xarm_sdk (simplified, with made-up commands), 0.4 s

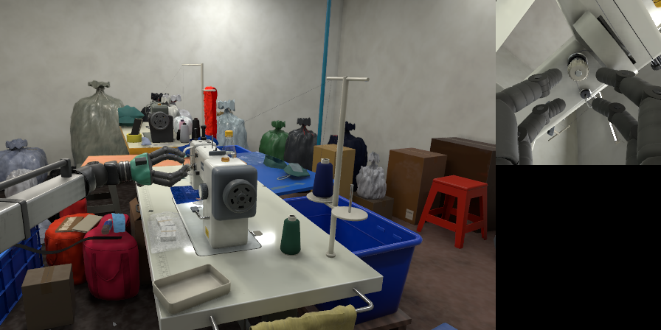R 704 724 161, 100 -6 6, 1 74 67, 33, tips 18 -24 146, 18 26 146, -18 23 146, -18 -23 146. Camera 470 -332 427, 38 89 -24, 92 -39 3
arm.set_servo_cartesian([704.0, 724.4, 161.1, 84.7, 47.7, 82.4])
arm.set_gripper_position(224)
arm.move_thumb(18.4, -23.5, 146.0)
arm.move_index(18.4, 25.8, 145.8)
arm.move_middle(-18.4, 22.5, 146.0)
arm.move_ring(-18.4, -22.7, 146.0)

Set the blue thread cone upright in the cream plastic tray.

arm.set_servo_cartesian([690.6, 726.1, 161.2, 84.5, 47.7, 82.3])
arm.set_gripper_position(225)
arm.move_thumb(18.5, -24.3, 147.0)
arm.move_index(18.4, 24.8, 146.5)
arm.move_middle(-18.4, 23.7, 146.4)
arm.move_ring(-18.4, -23.4, 146.2)
